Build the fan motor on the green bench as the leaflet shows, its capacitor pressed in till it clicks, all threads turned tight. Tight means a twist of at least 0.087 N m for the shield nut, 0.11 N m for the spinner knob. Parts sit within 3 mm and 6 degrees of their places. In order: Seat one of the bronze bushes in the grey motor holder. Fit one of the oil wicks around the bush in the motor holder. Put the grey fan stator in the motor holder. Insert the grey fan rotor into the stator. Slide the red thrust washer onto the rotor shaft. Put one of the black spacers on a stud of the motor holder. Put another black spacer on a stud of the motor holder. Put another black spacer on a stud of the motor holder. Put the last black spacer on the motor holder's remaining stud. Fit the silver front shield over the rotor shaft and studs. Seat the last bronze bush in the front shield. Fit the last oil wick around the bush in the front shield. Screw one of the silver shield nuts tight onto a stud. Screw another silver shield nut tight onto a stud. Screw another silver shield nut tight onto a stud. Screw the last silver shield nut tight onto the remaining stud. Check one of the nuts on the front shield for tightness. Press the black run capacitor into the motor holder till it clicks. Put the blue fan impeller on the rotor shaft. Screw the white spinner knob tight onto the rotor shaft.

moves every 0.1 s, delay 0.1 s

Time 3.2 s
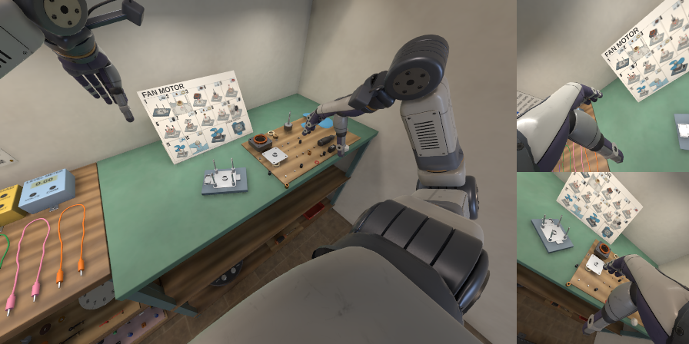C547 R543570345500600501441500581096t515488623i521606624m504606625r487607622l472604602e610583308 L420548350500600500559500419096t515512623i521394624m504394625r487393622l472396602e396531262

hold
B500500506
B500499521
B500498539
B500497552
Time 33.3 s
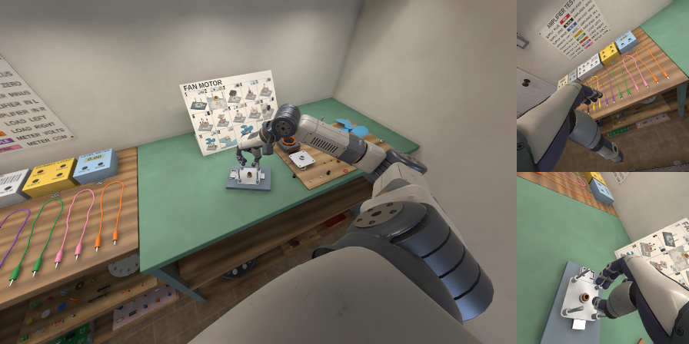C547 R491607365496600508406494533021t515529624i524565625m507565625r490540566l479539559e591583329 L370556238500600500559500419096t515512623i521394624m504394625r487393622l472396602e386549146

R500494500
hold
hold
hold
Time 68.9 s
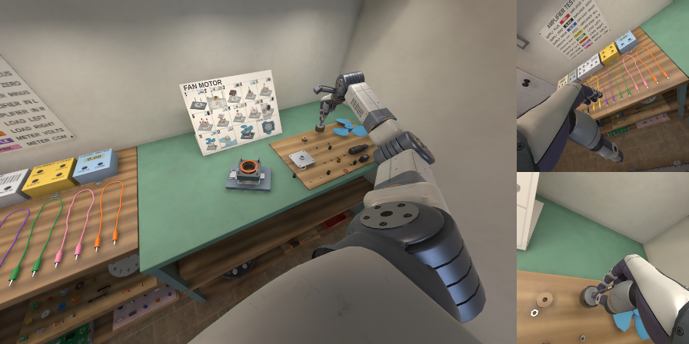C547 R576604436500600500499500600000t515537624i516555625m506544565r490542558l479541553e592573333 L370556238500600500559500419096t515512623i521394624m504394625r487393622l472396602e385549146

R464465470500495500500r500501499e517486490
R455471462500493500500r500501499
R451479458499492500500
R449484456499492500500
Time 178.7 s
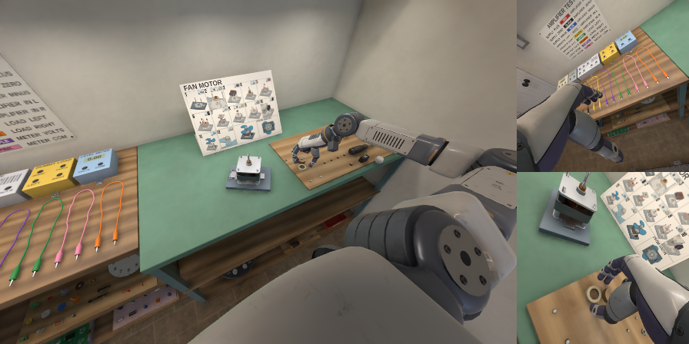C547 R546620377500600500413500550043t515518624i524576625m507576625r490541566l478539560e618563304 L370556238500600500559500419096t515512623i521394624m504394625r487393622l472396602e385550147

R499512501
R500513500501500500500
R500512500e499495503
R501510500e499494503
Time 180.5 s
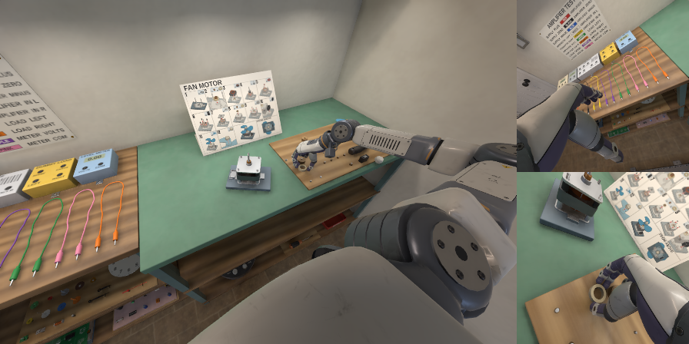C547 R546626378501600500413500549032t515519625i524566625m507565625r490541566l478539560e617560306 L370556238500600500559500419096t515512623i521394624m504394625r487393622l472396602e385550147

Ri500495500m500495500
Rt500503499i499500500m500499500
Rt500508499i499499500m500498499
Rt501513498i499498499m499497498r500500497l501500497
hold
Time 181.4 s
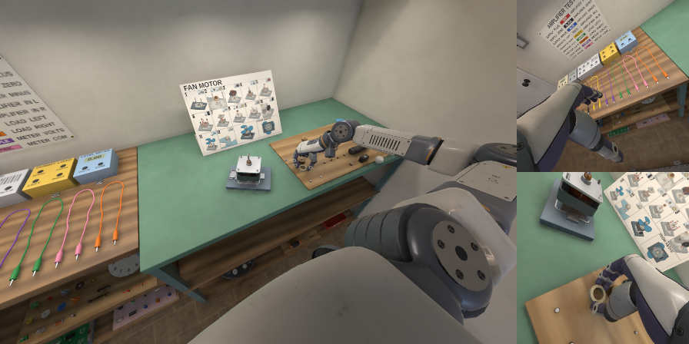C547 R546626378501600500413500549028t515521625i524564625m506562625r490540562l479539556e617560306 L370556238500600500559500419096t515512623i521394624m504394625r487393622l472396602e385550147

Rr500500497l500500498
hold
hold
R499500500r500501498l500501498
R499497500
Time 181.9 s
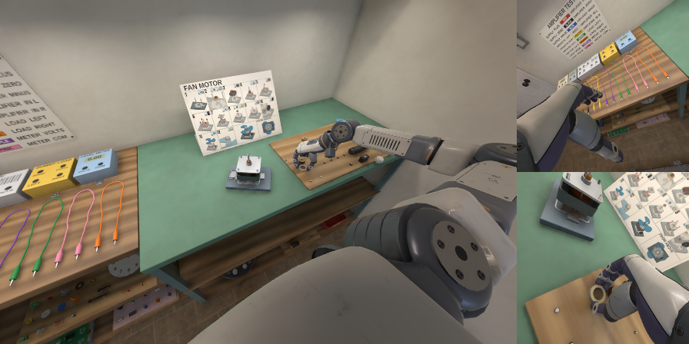C547 R546626378501600500413500549027t515521625i524564625m506562625r490540558l479539553e617560306 L370556238500600500559500419096t515512623i521394624m504394625r487393622l472396602e385550147

R500493500
R500488500t500511498i499495499r499501499l500501499
R499479499
R496470499
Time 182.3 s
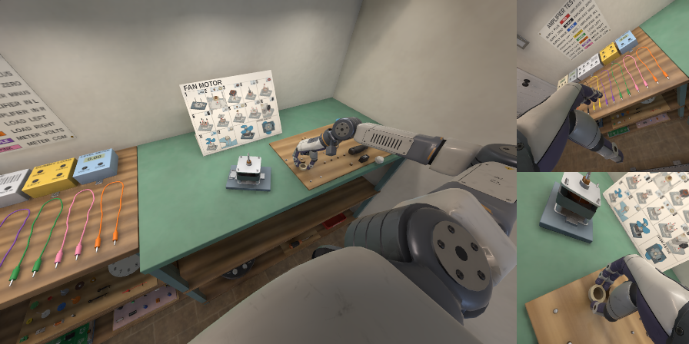C547 R545623378500600501413500549027t515521625i524564626m506562626r490541557l479541551e618560305 L370556238500600500559500419096t515512623i521394624m504394625r487393622l472396602e385550147

R489459497500499500500m500495498r500502499l500501500
R479452495
R465450492500498500500
R454455489499498500500
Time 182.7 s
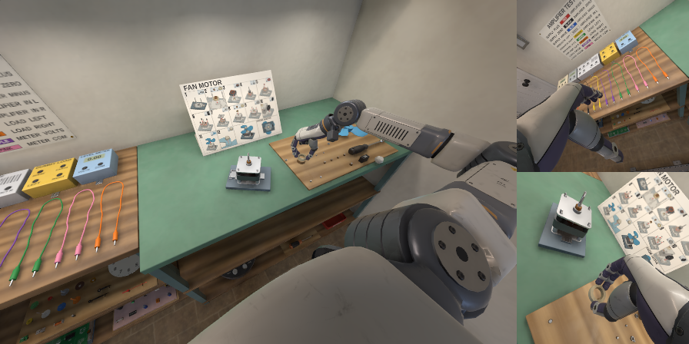C547 R540608376500600501412500548027t515521625i524564626m506562626r490543556l478542551e617560305 L370556238500600500559500419096t515512623i521394624m504394625r487393622l472396602e385550147

R445462488499497500500
R441469487499497500500
R439475486500497500500
R439479485500497500500
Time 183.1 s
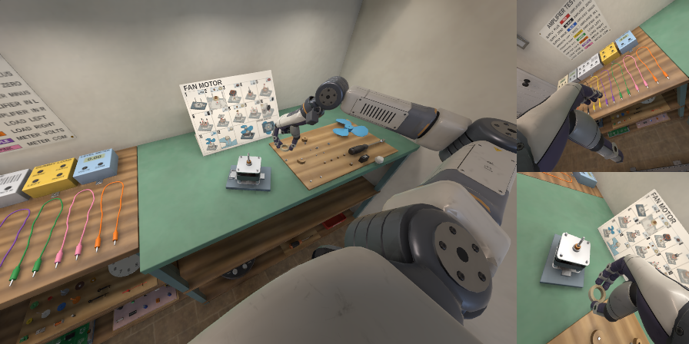C547 R520594372500600500411500545027t515521625i524564626m506562626r490543556l478542551e612554316 L370556238500600500559500419096t515512623i521394624m504394625r487393622l472396602e385550147

R440483485e467476534
R444489486500498501500
R455496489500498501500
R467504492
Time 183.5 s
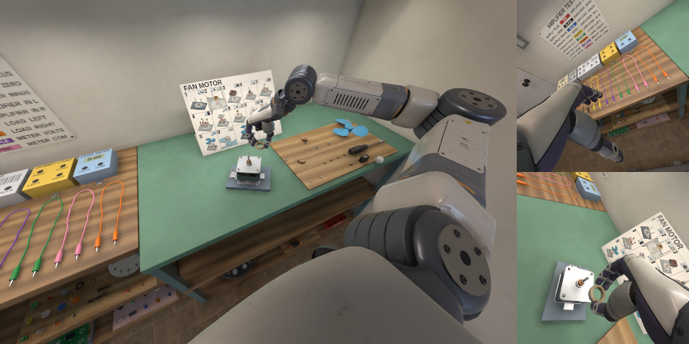C547 R498588367500600500410500543027t515521625i524564626m506562626r490543556l478542551e600546329 L370556238500600500559500419096t515512623i521394624m504394625r487393622l472396602e385550147

R482509496500499500500
R492511498
R498509499
R500506500
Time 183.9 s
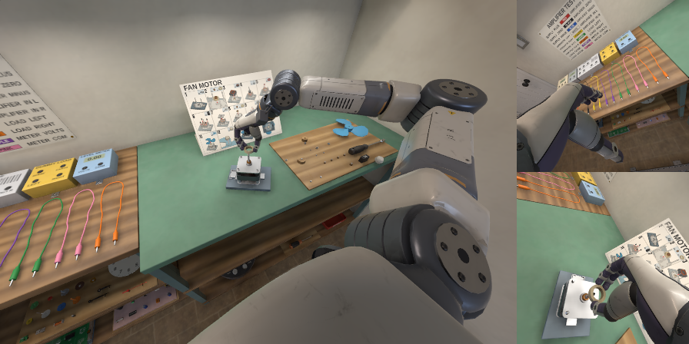C547 R491591365500600500409500541027t515521625i524564626m506562626r490543556l478542551e593543334 L370556238500600500559500419096t515512623i521394624m504394625r487393622l472396602e385550147

R500503500
hold
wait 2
R499502502
R498503503
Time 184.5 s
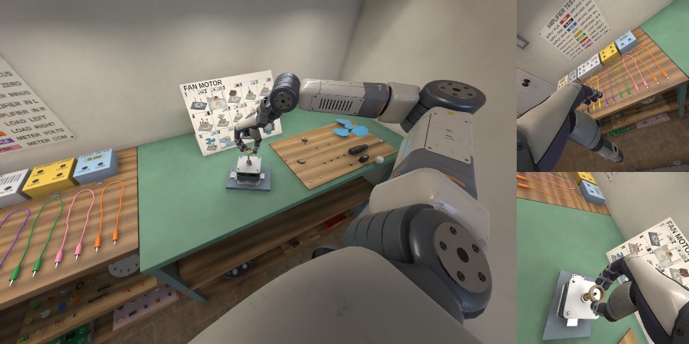C547 R491592365500600500409500541027t515521625i524564626m506562626r490543556l478542551e593543334 L370556238500600500559500419096t515512623i521394624m504394625r487393622l472396602e385550147

R498504503
R499504502
R500504501
R500504500
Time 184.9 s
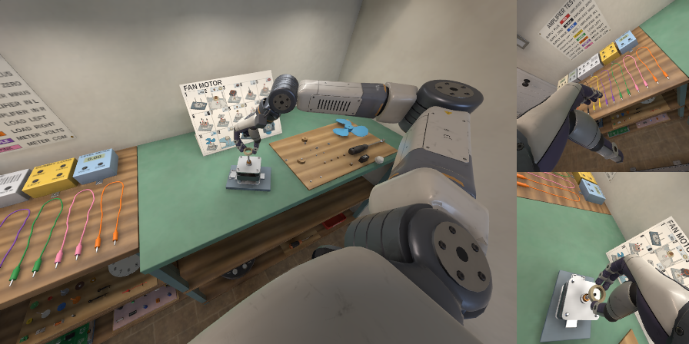C547 R491593366500600500409500541027t515521625i524564626m506562626r490543556l478542551e593544335 L370556238500600500559500419096t515512623i521394624m504394625r487393622l472396602e385550147

R500509501498500499500
R499514502495500498500
R499518503493500498500
R499519502493500498500
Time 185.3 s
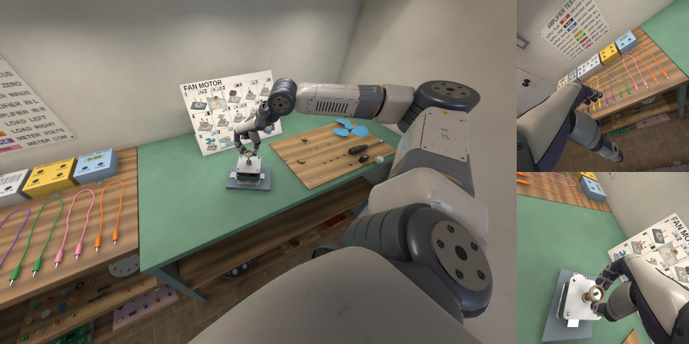C547 R491596366501600498409502541027t515521625i524564626m506562626r490543556l478542551e592544336 L370556238500600500559500419096t515512623i521394624m504394625r487393622l472396602e385550147

R499519502494500498500e492498505
R499518502494500498500
R499513502
R500508501498500499500
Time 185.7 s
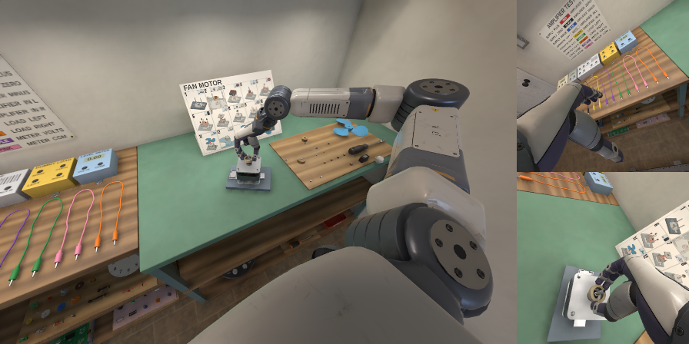C547 R490603367504599489409508541027t515521625i524564626m506562626r490543556l478542551e588543338 L370556238500600500559500419096t515512623i521394624m504394625r487393622l472396602e385550147

R501504500
R501501499
R501501498501500500500
R501501498502500501500
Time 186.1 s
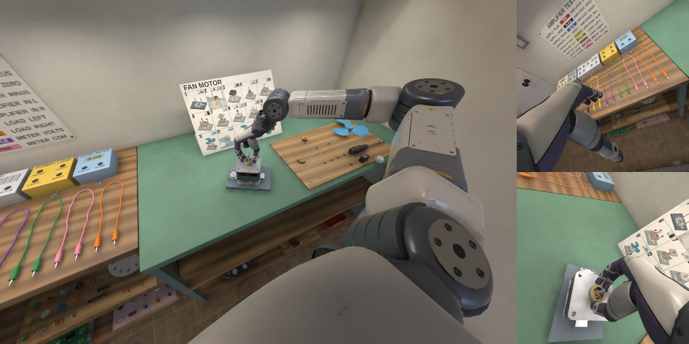C547 R490605367505599487409510541027t515522625i524564626m506563626r490543556l478542551e588544338 L370556238500600500559500419096t515512623i521394624m504394625r487393622l472396602e385550147

R501501498505500502500
R501501497508500503500
R501501497509500503500
R500501498508500503500
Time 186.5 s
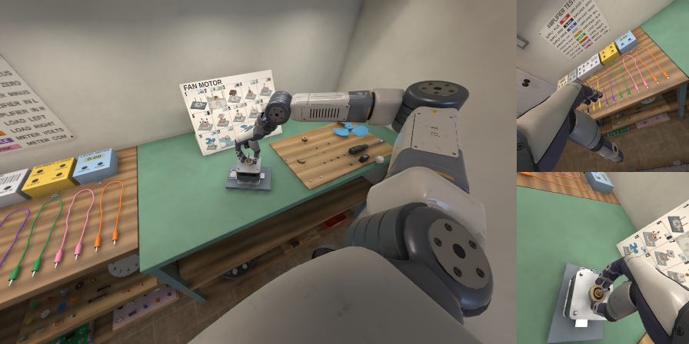C547 R491606366503600493409505541027t515522625i524564626m506562626r490543556l478542551e590544337 L370556238500600500559500419096t515512623i521394624m504394625r487393622l472396602e385549147

R500502500
R500503500502500501500
R500503500
hold
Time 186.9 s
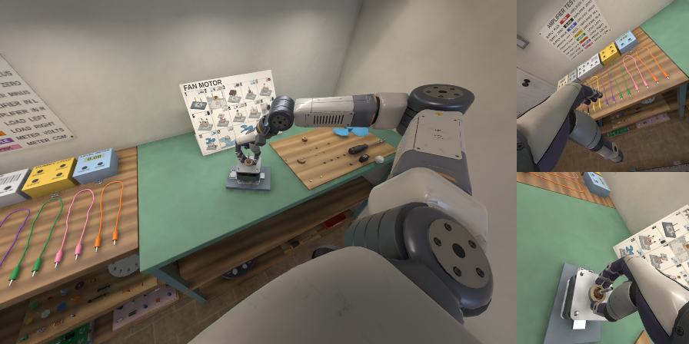C547 R491606366500600500409500541027t515522625i524564626m506562626r490543556l478542551e592546336 L370556238500600500559500419096t515512623i521394624m504394625r487393622l472396602e385550147

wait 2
Rt501505499i499497499m500497499
Rt500501500i500500501m500499500
Rt500498500i500502500m500502500
Rt500496500i500505500m500505500
Rt500493499i500511499m500513499r500499502l500499501
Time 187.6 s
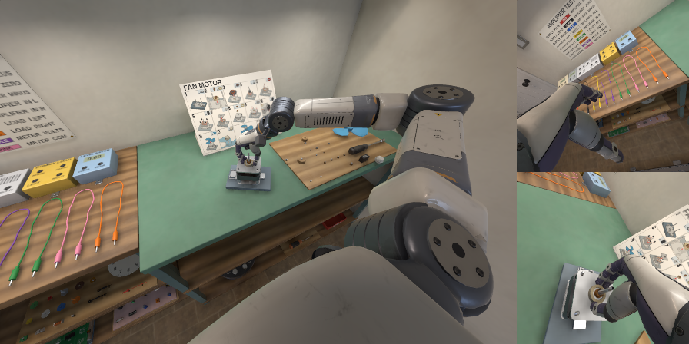C547 R490607366500600500409500541029t515520625i524565626m506563626r490543556l478542551e592546336 L370556238500600500559500419096t515512623i521394624m504394625r487393622l472396602e385550147

Rt500495499r500500504l500500503
Rt500499500i500508500m500507500r500499504l500499503
Rt500504500i500502500r500497504l501498506
Ri500499500r500497504
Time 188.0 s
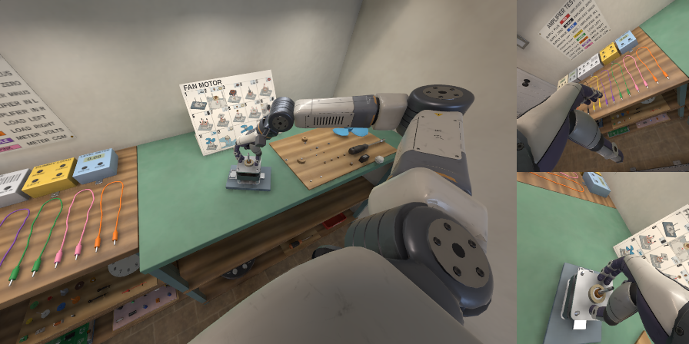C547 R491607366500600500409500541046t515514624i524575625m506575625r490543559l478541554e592546335 L370556238500600500559500419096t515512623i521394624m504394625r487393622l472396602e385550147

Rm500499500r500499503l500500503
R500499500r500500502l500500502
R500497500t500501500r500500502
R500492500r500500502
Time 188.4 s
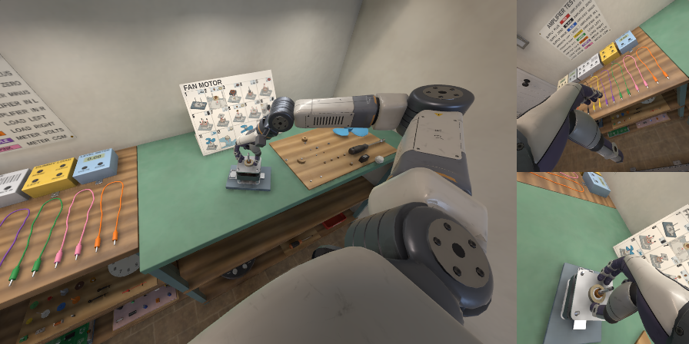C547 R491607366500600500409500541041t515519624i524575625m506575625r490540563l478540558e592546335 L370556238500600500559500419096t515512623i521394624m504394625r487393622l472396602e385549147

R500487500r500500502
R500480500l501500501
R500474500r500500501
R500473500
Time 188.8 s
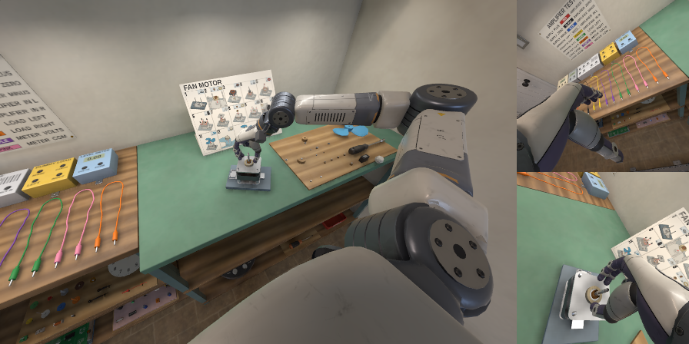C547 R491603366500600500409500541040t515519624i524575625m506574625r490540565l478539559e592545335 L370556238500600500559500419096t515512623i521394624m504394625r487393622l472396602e385549147

R500478500
R500485500
R500490500
R500494500
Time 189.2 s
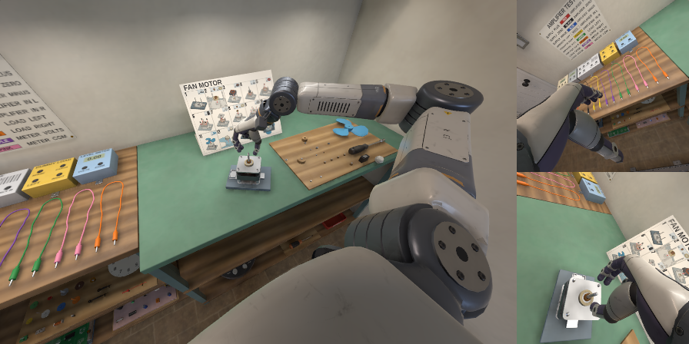C547 R491594366500600500409500541040t515519624i524575625m506574625r490540566l479539560e593544335 L370556238500600500559500419096t515512623i521394624m504394625r487393622l472396602e385550147

hold
hold
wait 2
Rt500497501i499504501m500496498
Rt500487502i497515502m499483487
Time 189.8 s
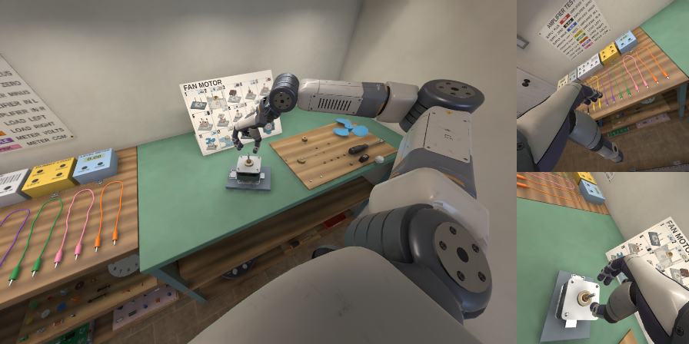C547 R491592366500600500409500541040t515519624i524575625m506574625r490540566l479539560e593543335 L370556238500600500559500419096t515512623i521394624m504394625r487393622l472396602e385549147

Rt500477501i494521501m499471467
Rt501474498i495525497m500475458
Rt500481497i494517496m501487464
Rm501497484
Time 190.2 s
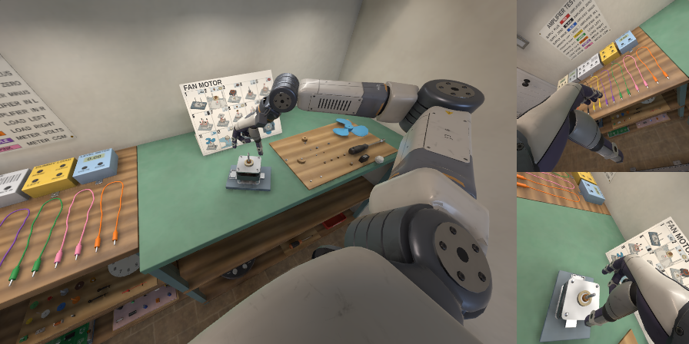C547 R491592366500600500409500541062t515495625i518599626m506545588r490540566l479539560e593543335 L370556238500600500559500419096t515512623i521394624m504394625r487393622l472396602e385549147

Rm500499494
Rm500500497
hold
Rt500501500i500497501
R500497501500501500500t500511501i500482498m500500499
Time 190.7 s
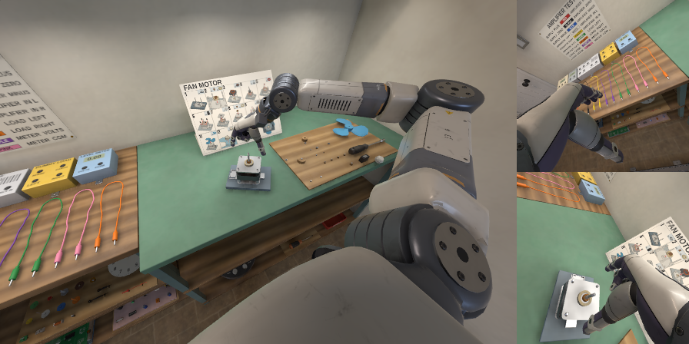C547 R491592366500600500409500541071t515488623i515605624m506544575r490540566l479539560e593543335 L370556238500600500559500419096t515512623i521394624m504394625r487393622l472396602e385549147

R501493501t500514501i500482497
R507490505500505500500t500514498i500485492
R516491509500509500500t500511493i501487485
R528497517500515500500t501512485i501489487
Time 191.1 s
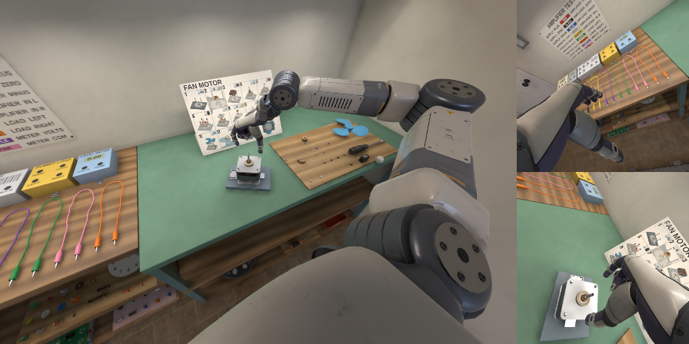C547 R491590366500600500410500543048t515502624i515586620m506544574r490540566l479539560e593543334 L370556238500600500559500419096t515512623i521394624m504394625r487393622l472396602e385549147

R539505524500520500500t501510485i501490492
R549515530500526500500t501511489i501491498
R556522534500530500500t501512495i501489500
R557530534500531499500t501510498i501494500
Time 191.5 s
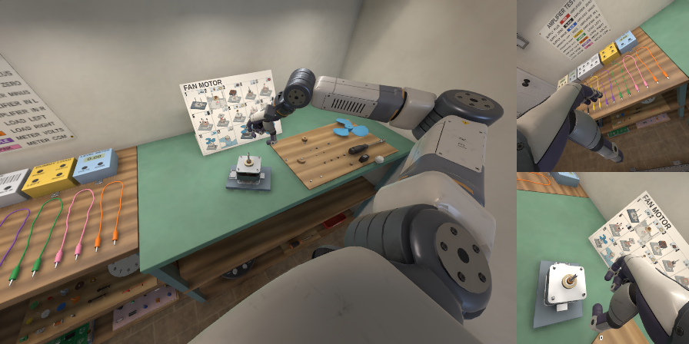C547 R505591375500600500423500564027t516516608i516572608m506544574r490540566l479539560e601547328 L370556238500600500559500419096t515512623i521394624m504394625r487393622l472396602e385550147

R554536533500530499500t501510499i501495499
R546545528500525499500
R536552522500521500500t500501500
R523550514501515500500t500499498i501492497m500500498r500500499l500500498
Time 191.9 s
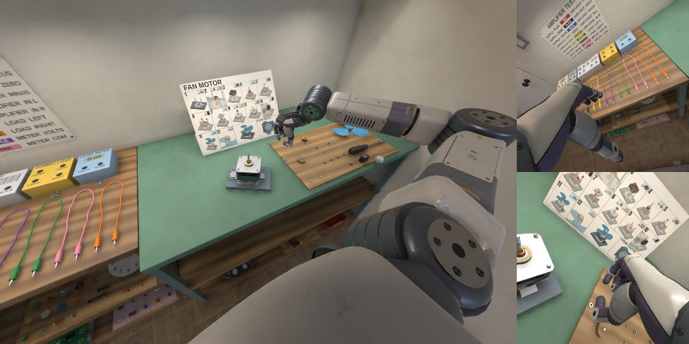C547 R525604387500600500453500588011t517528606i518565608m506543574r490540566l479539560e607552321 L370556238500600500559500419096t515512623i521394624m504394625r487393622l472396602e385550147

R512541507501509500500t500501500i500499500m500500501r500500501l500499500
R504530503501505499500t500504499i500496499m500500499r500500499l500500499
R501520501500503499500t500500501i499503502m500500501r500500501l500500501
R500513500t500499500
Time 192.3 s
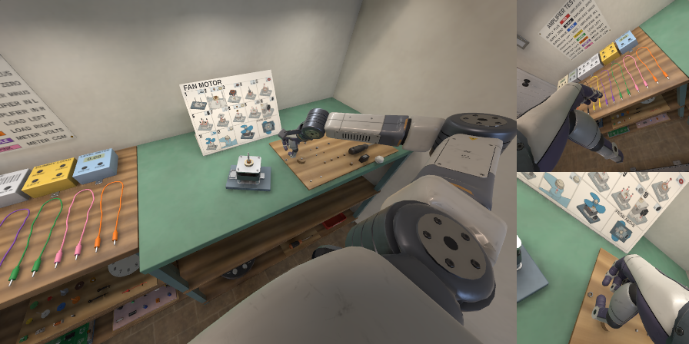C547 R531621391500600500466500594008t517529606i518561607m506543574r490540566l479539559e607553322 L370556238500600500559500419096t515512623i521394624m504394625r487393622l472396602e385549147

R500508500500501500500t500500501
hold
hold
hold
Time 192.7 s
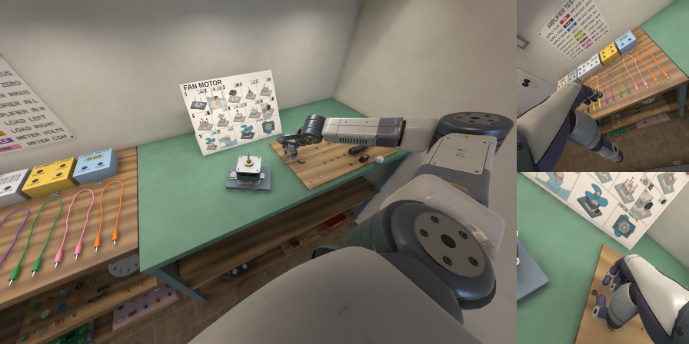C547 R531624391500600500468500595009t517530607i518563608m506543574r490540566l479539560e606553323 L370556238500600500559500419096t515512623i521394624m504394625r487393622l472396602e385549147

R499504500500506500500
R499508500500510500500
R499512499500509500500
R500513499
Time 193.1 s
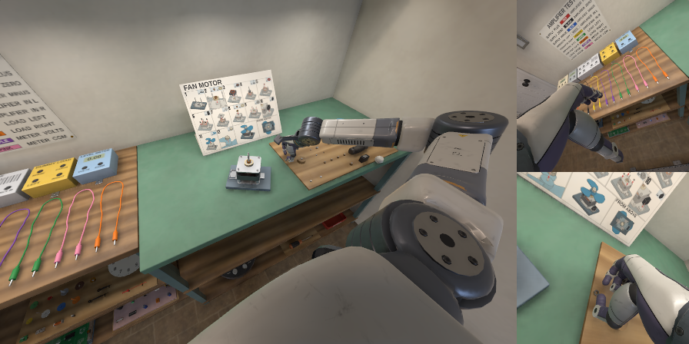C547 R531626391500600500476500597008t517530607i518563608m506543574r490540566l479539560e605553324 L370556238500600500559500419096t515512623i521394624m504394625r487393622l472396602e385550147

R500512499
R500509500
R500506500
R500503501
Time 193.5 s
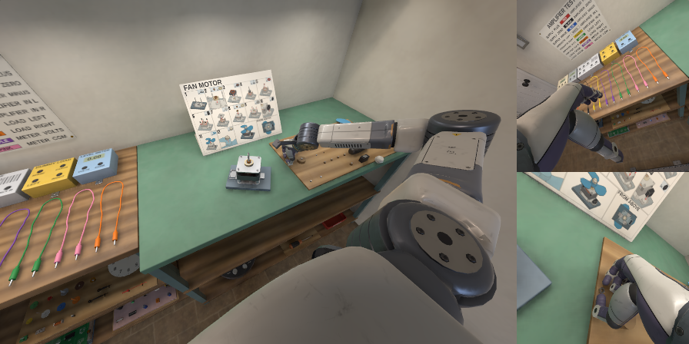C547 R531630390500600500478500597008t517530607i518563608m506543574r490540566l479539560e604553325 L370556238500600500559500419096t515512623i521394624m504394625r487393622l472396602e385550147

hold
Ri500501500
hold
R500501500
Rt501500500
Rt500505500i500496501
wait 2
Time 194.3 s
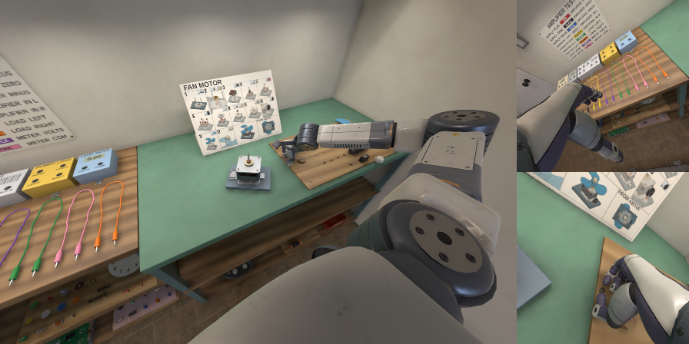C547 R531630391500600500478500597006t517532607i518562608m506543574r490540566l479539560e604554325 L370556238500600500559500419096t515512623i521394624m504394625r487393622l472396602e385550147

Rt500502500i501495500
Ri501495500
Rt500497500i500495500
Rt500496500i500495500
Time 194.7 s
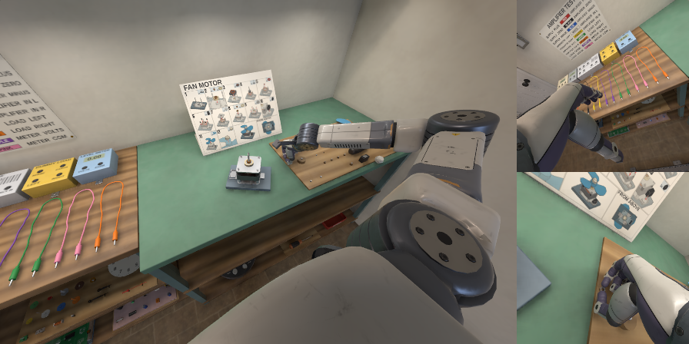C547 R531630391500600500478500597000t517535607i519558608m506543574r490540566l479539560e604554325 L370556238500600500559500419096t515512623i521394624m504394625r487393622l472396602e385550147

Rt500499499i500499499
Rt501504498i501497498m500500499r500500498l500500499
Rt501505498i501497498m500500497r500500497l501500497
hold
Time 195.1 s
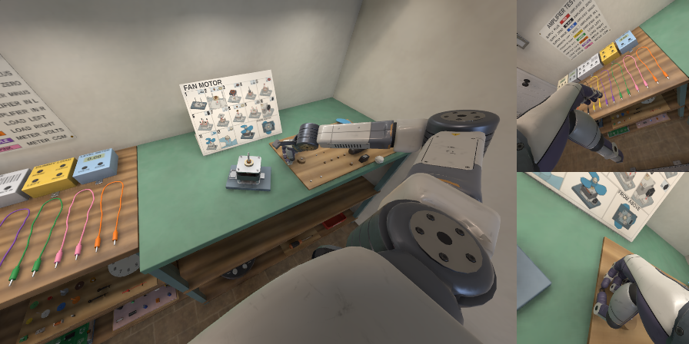C547 R531631391500600500478500597000t517534606i519556607m506543574r490540566l479539559e604554325 L370556238500600500559500419096t515512623i521394624m504394625r487393622l472396602e385550147

Rm500500497r500500497
Rm500500497r500500497l500500498
Rt500503499m500500497l500500498
Ri500496498m500500497r500500497l500500498
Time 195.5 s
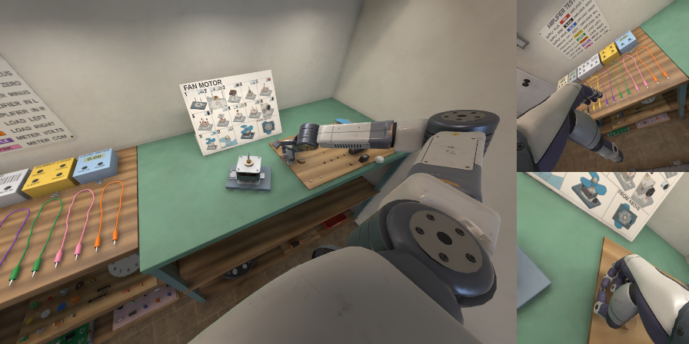C547 R531631391500600500478500597000t518535605i519556607m506543570r490540562l479539556e604554325 L370556238500600500559500419096t515512623i521394624m504394625r487393622l472396602e385550147

Rm500500497r500500497l500501498
R500500500
R500498500m500501498r500501498l500501498
R500495500
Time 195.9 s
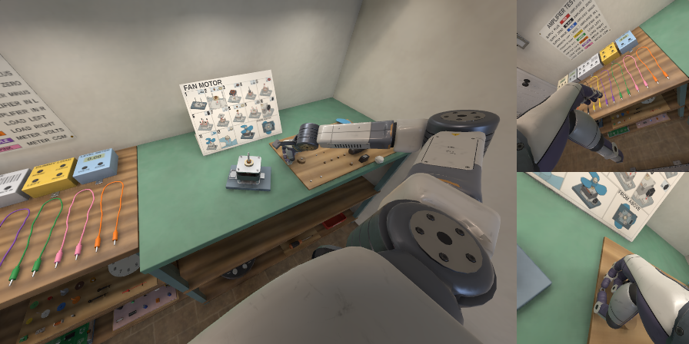C547 R531630391500600500478500597000t518535606i519556607m506544566r490540559l479540554e604554325 L370556238500600500559500419096t515512623i521394624m504394625r487393622l472396602e385549147

R500490500500499500500
R499484500501496500500m500500499r499501499l500501499
R498476499501493500500
R494469497501487501500
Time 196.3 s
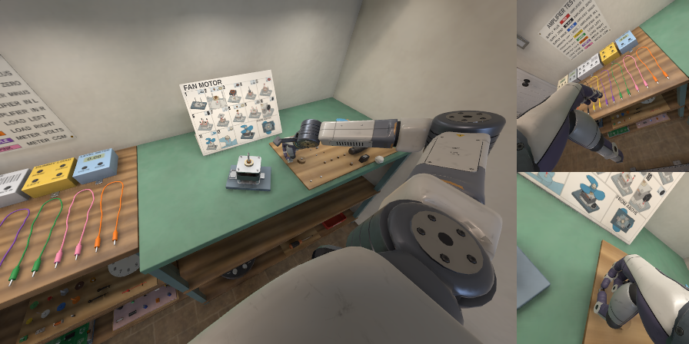C547 R531626390500600500475500597000t518535606i519556607m506544565r490541558l478541552e605553324 L370556238500600500559500419096t515512623i521394624m504394625r487393622l472396602e385550147

R489462494500480501500
R484462491501474502500
R480467489501472502500
R479476488501472502500
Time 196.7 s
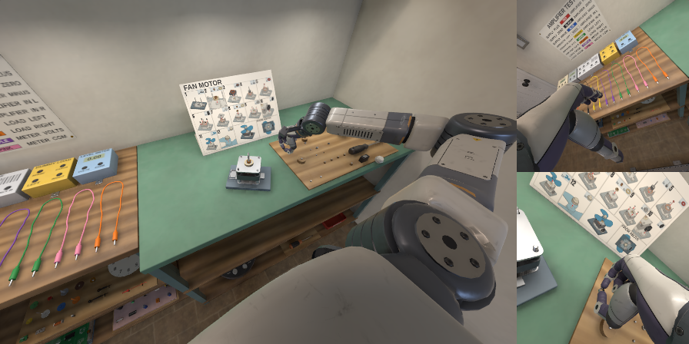C547 R527613388498600501450498587000t518535606i519556607m506544565r490541557l478542552e608553321 L370556238500600500559500419096t515512623i521394624m504394625r487393622l472396602e385550147

R478482488500471502500
R478486488500471502500
R478488488500471502500
R477489488500471503500
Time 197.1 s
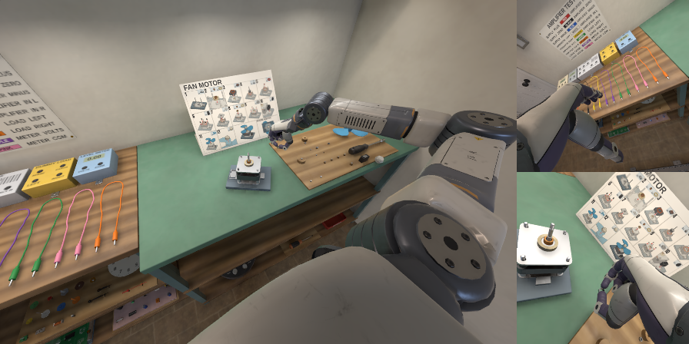C547 R518606383496600501422496563000t518535606i519555607m506544565r490541557l478542552e607552321 L370556238500600500559500419096t515512623i521394624m504394625r487393622l472396602e385549147

R477490488500471503500
R477492488500471502500
R478493489499471502500e483493516
R478496488499471502500e480492517
